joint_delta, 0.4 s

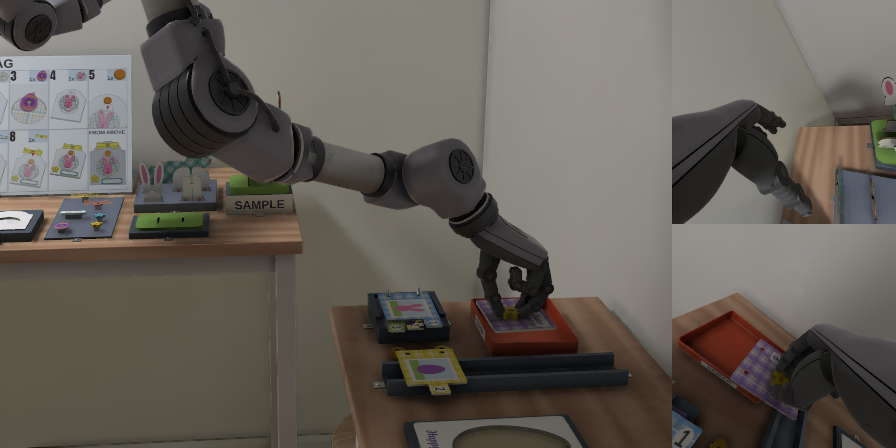R joints -10 30 78 6 -38 44, 398 -542 76, 2 2 -100, 82 -57 1, 16, tips 15 31 124, 22 63 125, 5 62 124, -12 42 58, -27 39 53. L joints 23 23 88 24 -74 -1, 593 424 282, 0 0 -100, -100 0 0, 96, tips 15 12 123, 26 -105 124, 5 -106 125, -16 -106 122, -40 -102 103. Torso joints 731. Base. Camera -656 -1325 609, 65 69 -31, 73 -68 0

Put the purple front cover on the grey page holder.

R600560325677577338485t501504499i500497499m500499500r500499500l500501499 L501500500500500500500 B500500500
